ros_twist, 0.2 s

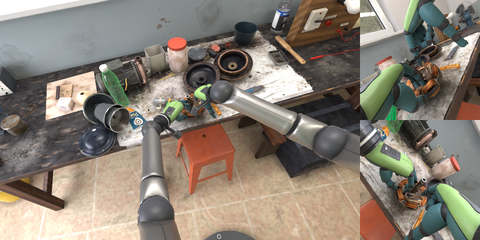R 666 -2 98, 7 -19 -98, 94 34 0, 70, tips 15 -12 123, 15 103 124, 6 44 74, -10 40 66, -22 39 59. L 700 69 34, 27 -51 -81, -65 53 -55, 21, tips 15 -30 124, 24 -64 125, 6 -68 125, -10 -43 56, -22 -42 51. Camera 160 197 779, 56 -10 -82, -25 -97 -5

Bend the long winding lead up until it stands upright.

right_twist: {linear: {x: -0.012, y: -0.057, z: 0.015}, angular: {x: 0.00, y: 0.00, z: 0.00}}
right_gripper: {position: 0.070}
right_thumb: {thumb_x: 0.000, thumb_y: 0.000, thumb_z: 0.000}
right_index: {index_x: 0.000, index_y: 0.011, index_z: -0.001}
right_middle: {middle_x: 0.000, middle_y: 0.000, middle_z: 0.000}
right_ring: {ring_x: 0.000, ring_y: 0.000, ring_z: 0.000}
right_little: {little_x: 0.000, little_y: 0.000, little_z: 0.000}
left_twist: {linear: {x: 0.000, y: 0.000, z: 0.000}, angular: {x: 0.00, y: 0.00, z: 0.00}}
left_gripper: {position: 0.006}
left_thumb: {thumb_x: 0.000, thumb_y: 0.000, thumb_z: 0.000}
left_index: {index_x: 0.000, index_y: 0.000, index_z: 0.000}
left_middle: {middle_x: 0.000, middle_y: 0.000, middle_z: 0.000}
left_ring: {ring_x: 0.000, ring_y: 0.000, ring_z: 0.000}
left_little: {little_x: 0.000, little_y: 0.000, little_z: 0.000}
